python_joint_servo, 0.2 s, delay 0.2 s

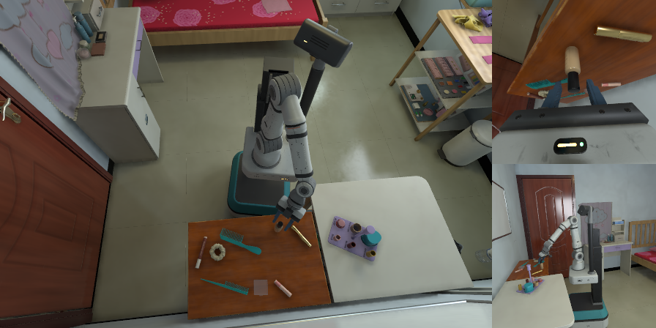R joints -25 0 134 -53 37 -83, 470 73 100, 50 -30 -82, 52 86 0, 48. Torso joints 311. Base. Camera 739 -78 1194, -44 -2 -90, -9 100 2
arm.servo_j([-0.437, -0.003, 2.337, -0.919, 0.649, -1.453])
arm.gripper.move(0.048)
torso.move(0.311)
base.move(0.000, 0.000, 0.000)

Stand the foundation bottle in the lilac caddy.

arm.servo_j([-0.427, 0.021, 2.346, -0.956, 0.622, -1.419])
arm.gripper.move(0.018)
